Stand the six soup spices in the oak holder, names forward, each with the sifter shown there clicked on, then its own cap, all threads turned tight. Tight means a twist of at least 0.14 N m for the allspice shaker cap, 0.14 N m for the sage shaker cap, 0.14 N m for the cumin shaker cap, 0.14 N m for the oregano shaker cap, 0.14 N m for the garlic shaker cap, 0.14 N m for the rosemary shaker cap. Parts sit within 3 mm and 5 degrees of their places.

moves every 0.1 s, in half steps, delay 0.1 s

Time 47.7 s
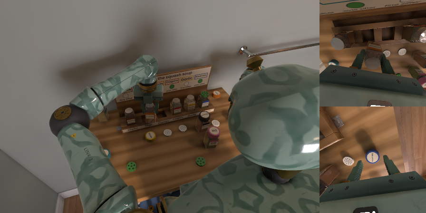C544 R588640380500600499600500510060e656586353 L489625376500600499600500500044e442577321

L545498552502464501500
L539502546502468501500
L530506534503474499500
L518506521503484499500
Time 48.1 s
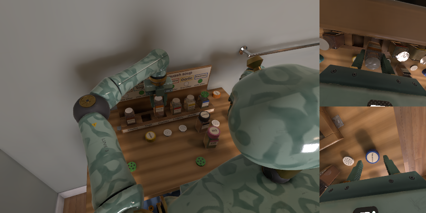C544 R588640380500600499600500510060e656586353 L498625386499600499597501524044e454575328

L507504509
hold
hold
hold
L501508496498500499500
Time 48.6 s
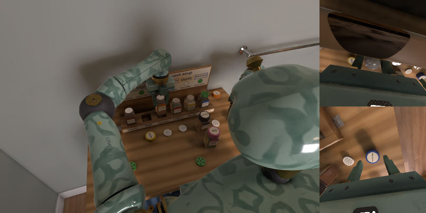C544 R588640380500600499600500510060e656586353 L499626388499600500596501528044e458575330

L502518494e497520501
L501522496
L501520498
L501522498
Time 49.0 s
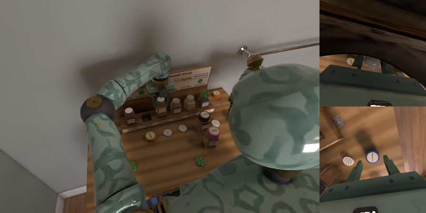C544 R588640380500600499600500510060e656586353 L500629388500600499596501528044e457578330

L501526498
L501522498
L501516498
hold
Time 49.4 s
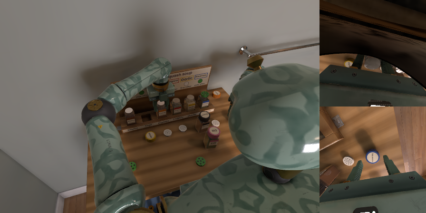C544 R588640380500600499600500510060e656586353 L500635388499600500596501528044e457582330

hold
hold
L501500498501500498510
hold
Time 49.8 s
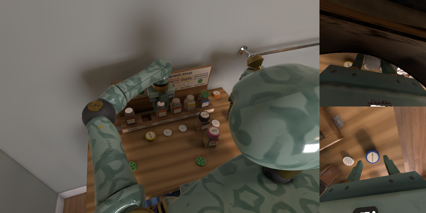C544 R588640380500600499600500510060e656586353 L500635388499600500596501528044e457582330

hold
hold
R500506500 L499488497
R500520500 L499470497
